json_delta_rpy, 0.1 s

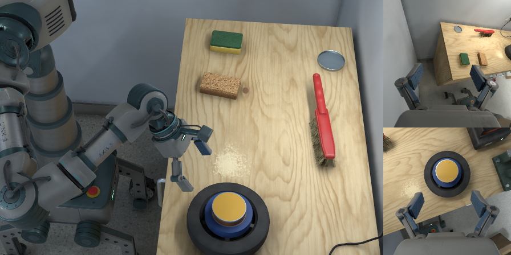R 479 -384 189, 50 -17 -85, -32 -95 0, 96. L 391 471 294, 77 -32 -55, -22 -94 25, 96. Base. Camera 516 -1143 1305, -4 62 -78, 100 8 1

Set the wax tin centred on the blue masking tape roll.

{"done": true}
